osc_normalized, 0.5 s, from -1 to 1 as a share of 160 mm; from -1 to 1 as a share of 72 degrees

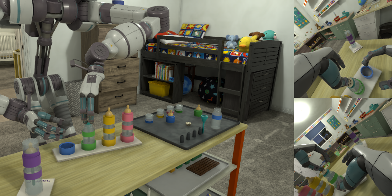R 531 -216 98, 64 73 -25, 75 -66 -1, 73, tips 21 11 153, 30 104 154, 6 104 155. L 623 -156 158, -1 0 -100, -75 66 0, 37, tips 21 -29 153, 30 -86 155, 5 -87 154. Base. Camera 1442 -705 509, -66 70 -27, 72 69 4

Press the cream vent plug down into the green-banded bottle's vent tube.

[0.000, 0.000, 0.000, 0.000, 0.000, 0.000, -0.23, 0.000, 0.000, 0.000, 0.000, 0.000, 0.000, 0.000, 0.000, 0.000, 0.000, 0.005, -0.108, 0.000, 0.000, 0.000, 0.38, 0.000, 0.000, 0.000, 0.000, 0.000, 0.000, 0.000, 0.000, 0.000, 0.000, 0.000, 0.000]
